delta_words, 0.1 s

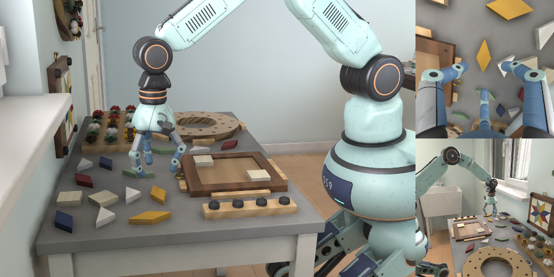R -117 369 902, -1 100 -1, -100 -1 10, 68, tips 0 -42 147, 36 21 147, -36 20 147. Base. Camera 443, 0 32 95, 100 -1 0

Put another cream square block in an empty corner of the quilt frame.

R left 50 down 3 near 14 cw 7 tipleft 1 open 1t500500500i500500500m500500500
